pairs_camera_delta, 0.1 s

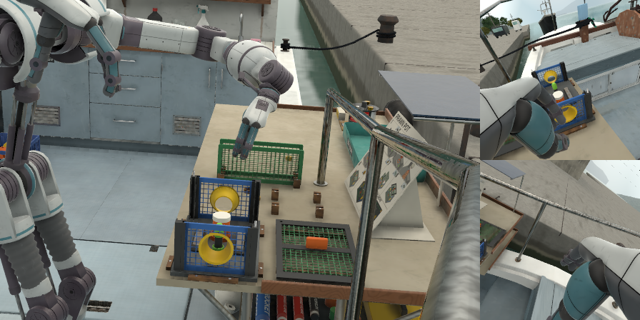R -278 -136 1059, -6 94 33, 97 14 -22, 119, tips 21 -14 152, 30 130 154, 6 130 155. L -1 -30 1861, -38 89 27, 5 -26 96, 20, tips 21 -38 153, 29 -78 154, 5 -78 155. Base. Camera 1659, 6 -94 -33

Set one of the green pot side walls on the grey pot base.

R: position x=+0 y=+1 z=-1 rotation rx=+0.0 ry=+0.0 rz=+0.1 | L: position x=+19 y=-15 z=+54 rotation rx=+1.5 ry=+0.9 rz=-3.7 grip=+1 thumb thumb_x=+0 thumb_y=+0 thumb_z=+0 index index_x=+1 index_y=+0 index_z=+1 middle middle_x=+0 middle_y=+0 middle_z=+0 | base forward=+0 left=+0 turn_left=+0.0
